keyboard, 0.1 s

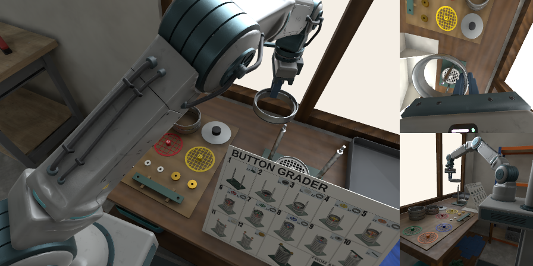R 225 463 529, 0 100 0, 14 0 99, 8. Base. Camera 753, 1 78 63, 100 -2 0

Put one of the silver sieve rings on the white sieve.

> d19 r5 s13 x8
